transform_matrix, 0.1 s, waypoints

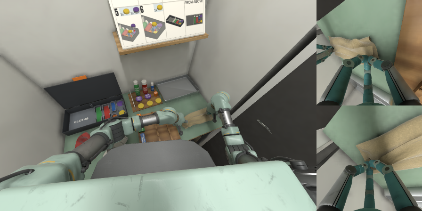R 487 -429 833, 21 -22 -95, 71 70 0, 0, tips 0 -4 147, 7 2 149, -8 6 149. L 435 -210 830, 23 -52 -82, -49 66 -56, 0, tips 0 3 148, 7 -5 147, -5 -8 147. Base. Head -5 55. Camera 98 -9 1532, 57 -5 -82, -9 -100 0
right matrix: -0.667 0.713 0.215 0.487 0.679 0.701 -0.219 -0.429 -0.307 0.000 -0.952 0.833; gripper: 0.000; thumb: 0.000 -0.004 0.147; index: 0.007 0.002 0.149; middle: -0.008 0.006 0.149
left matrix: -0.838 -0.493 0.233 0.435 -0.536 0.664 -0.522 -0.210 0.103 -0.562 -0.821 0.830; gripper: 0.000; thumb: 0.000 0.003 0.148; index: 0.007 -0.005 0.147; middle: -0.005 -0.008 0.147
base: 0.000 0.000 0.000
head: -0.087 0.959

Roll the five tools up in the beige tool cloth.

right matrix: -0.666 0.715 0.212 0.482 0.681 0.699 -0.219 -0.426 -0.305 -0.001 -0.952 0.835; gripper: 0.034; thumb: 0.000 0.019 0.132; index: -0.024 -0.014 0.123; middle: 0.024 -0.014 0.123
left matrix: -0.842 -0.485 0.235 0.432 -0.530 0.669 -0.520 -0.205 0.095 -0.563 -0.821 0.833; gripper: 0.029; thumb: 0.000 -0.021 0.132; index: -0.020 0.012 0.124; middle: 0.021 0.012 0.124
base: 0.000 0.000 0.001
head: -0.100 0.956
